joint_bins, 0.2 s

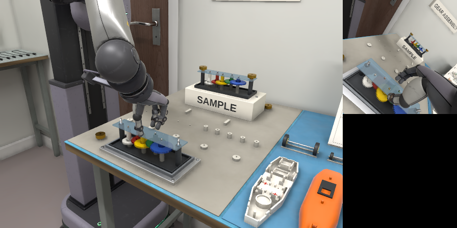R joints 115 20 -13 79 -139 65 42, 458 -249 74, -12 3 -99, 3 100 3, 34, tips 13 16 104, 20 62 106, 5 63 105, -8 35 51. Torso joints 791. Base. Camera 822 -649 342, -55 73 -40, 80 60 0

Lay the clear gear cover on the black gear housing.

128 128 128 128 128 128 128 160 128 128 128 128 128 128 128 128 128 128 128 128 128 128 128 128
